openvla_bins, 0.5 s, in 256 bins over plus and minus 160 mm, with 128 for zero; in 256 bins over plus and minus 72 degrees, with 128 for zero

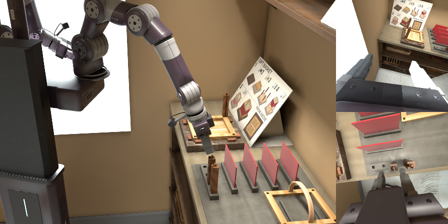R 139 120 1402, 32 82 47, 14 45 -88, 39. L -370 -238 1771, 82 40 41, 21 45 -87, 94. Base. Camera 1762, 0 -89 -45

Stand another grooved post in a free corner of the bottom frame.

128 130 126 128 129 128 106 128 128 128 128 128 128 255 128 128 128
